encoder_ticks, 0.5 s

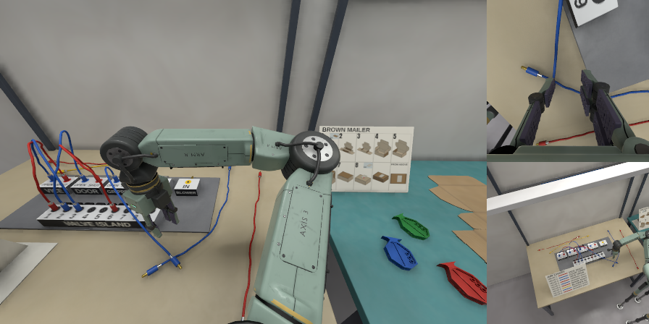R joints 27 110 -74 121 -65 94 31, 527 234 104, 0 -2 -100, 92 -39 1, 40. Torso joints 619. Base. Camera 244 3 517, 82 2 -57, 3 -100 0
2356,3296,1204,3425,1308,3112,2396,40,619,0,0,2048

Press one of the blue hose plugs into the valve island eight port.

2322,3302,1138,3463,1368,3129,2539,40,618,0,0,2048
